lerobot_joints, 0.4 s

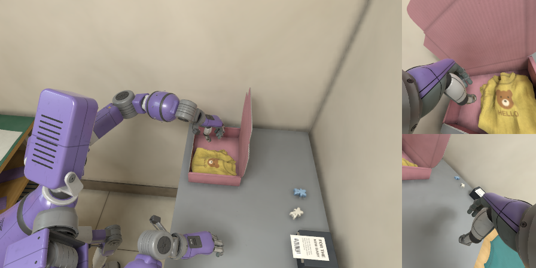R joints 149 73 -93 131 67 -76 61, 511 -240 129, 14 0 -99, 99 -1 14, 62, tips 15 8 124, 21 86 125, 4 85 125, -13 86 121. L joints 132 41 -78 86 60 -81 54, 684 199 123, 6 1 -100, -98 -16 -6, 29, tips 15 -25 125, 21 -69 125, 4 -69 126, -13 -69 122. Torso joints 243. Base. Camera 416 -528 1002, 19 64 -74, 96 -27 1
{"right_j1.pos": 148.9, "right_j2.pos": 73.0, "right_j3.pos": -92.7, "right_j4.pos": 130.8, "right_j5.pos": 67.5, "right_j6.pos": -75.9, "right_j7.pos": 61.2, "right_grip.pos": 65, "right_thumb_x.pos": 14.7, "right_thumb_y.pos": 8.0, "right_thumb_z.pos": 124.4, "right_index_x.pos": 21.3, "right_index_y.pos": 85.5, "right_index_z.pos": 125.3, "right_middle_x.pos": 3.9, "right_middle_y.pos": 85.2, "right_middle_z.pos": 125.2, "right_ring_x.pos": -13.0, "right_ring_y.pos": 86.1, "right_ring_z.pos": 121.4, "left_j1.pos": 131.8, "left_j2.pos": 40.9, "left_j3.pos": -78.2, "left_j4.pos": 86.2, "left_j5.pos": 59.6, "left_j6.pos": -80.6, "left_j7.pos": 53.9, "left_grip.pos": 30, "left_thumb_x.pos": 14.9, "left_thumb_y.pos": -25.1, "left_thumb_z.pos": 124.6, "left_index_x.pos": 21.0, "left_index_y.pos": -68.8, "left_index_z.pos": 125.3, "left_middle_x.pos": 4.2, "left_middle_y.pos": -68.7, "left_middle_z.pos": 125.5, "left_ring_x.pos": -12.7, "left_ring_y.pos": -69.4, "left_ring_z.pos": 122.0, "t1.pos": 242.7, "forward.pos": 0.0, "left.pos": 0.0, "turn_left.pos": 0.0}

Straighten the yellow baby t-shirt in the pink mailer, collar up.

{"right_j1.pos": 148.9, "right_j2.pos": 73.0, "right_j3.pos": -92.8, "right_j4.pos": 130.8, "right_j5.pos": 67.4, "right_j6.pos": -75.9, "right_j7.pos": 61.2, "right_grip.pos": 65, "right_thumb_x.pos": 14.8, "right_thumb_y.pos": 8.1, "right_thumb_z.pos": 124.3, "right_index_x.pos": 21.2, "right_index_y.pos": 85.0, "right_index_z.pos": 125.3, "right_middle_x.pos": 3.9, "right_middle_y.pos": 85.0, "right_middle_z.pos": 125.2, "right_ring_x.pos": -12.9, "right_ring_y.pos": 85.7, "right_ring_z.pos": 121.4, "left_j1.pos": 130.4, "left_j2.pos": 46.0, "left_j3.pos": -75.6, "left_j4.pos": 89.7, "left_j5.pos": 64.5, "left_j6.pos": -75.1, "left_j7.pos": 42.4, "left_grip.pos": 30, "left_thumb_x.pos": 15.0, "left_thumb_y.pos": -25.4, "left_thumb_z.pos": 124.6, "left_index_x.pos": 21.0, "left_index_y.pos": -69.1, "left_index_z.pos": 125.3, "left_middle_x.pos": 4.2, "left_middle_y.pos": -68.8, "left_middle_z.pos": 125.5, "left_ring_x.pos": -12.7, "left_ring_y.pos": -69.7, "left_ring_z.pos": 122.0, "t1.pos": 242.7, "forward.pos": 0.1, "left.pos": -0.1, "turn_left.pos": 0.0}
